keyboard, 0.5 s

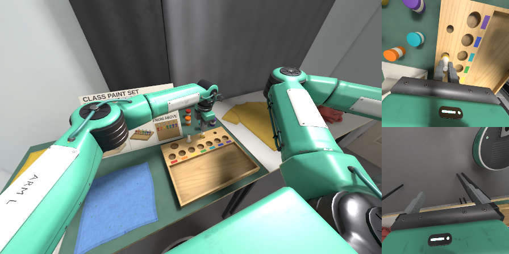R 616 390 204, 0 100 0, -92 0 -39, 110. L 62 436 483, 0 100 1, 39 1 -92, 12. Base. Camera 532, 0 66 75, 100 0 0

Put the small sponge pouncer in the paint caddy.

L> f2 w2 x1
